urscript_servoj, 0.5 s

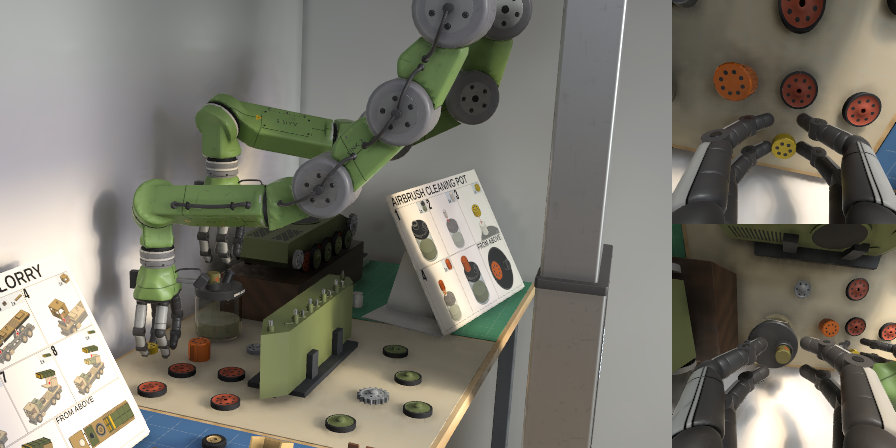R joints -29 15 39 47 135 127 70, 525 46 172, -1 -1 -100, -7 100 -1, 36, tips 18 -26 146, 18 26 146, -18 26 146, -18 -26 146. L joints 2 24 7 54 148 103 66, 567 216 41, -1 0 -100, -17 99 0, 24, tips 19 21 146, 18 -19 145, -18 -21 146, -18 22 146. Torso joints 833. Base. Camera -173 1569 639, 29 -93 -24, -95 -31 4
servoj([-0.5032, 0.2610, 0.6729, 0.8254, 2.3559, 2.2110, 1.2164]) # right
rq_move(183) # right
set_thumb([0.018, -0.026, 0.146]) # right
set_index([0.018, 0.026, 0.146]) # right
set_middle([-0.018, 0.026, 0.146]) # right
set_ring([-0.018, -0.026, 0.146]) # right
servoj([0.0368, 0.4172, 0.1255, 0.9376, 2.5853, 1.7928, 1.1459]) # left
rq_move(207) # left
set_thumb([0.019, 0.021, 0.146]) # left
set_index([0.018, -0.019, 0.145]) # left
set_middle([-0.018, -0.021, 0.146]) # left
set_ring([-0.018, 0.022, 0.146]) # left
set_torso([0.833])
set_base([0.000, 0.000, 0.0000])

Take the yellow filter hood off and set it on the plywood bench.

servoj([-0.5009, 0.2520, 0.6618, 0.8415, 2.3771, 2.1832, 1.2264]) # right
rq_move(182) # right
servoj([0.0669, 0.4966, 0.0459, 0.8270, 2.6503, 1.6334, 1.1950]) # left
rq_move(191) # left
set_thumb([0.019, 0.025, 0.147]) # left
set_index([0.018, -0.025, 0.146]) # left
set_middle([-0.018, -0.024, 0.146]) # left
set_ring([-0.018, 0.024, 0.146]) # left
set_base([0.000, 0.000, 0.0001])
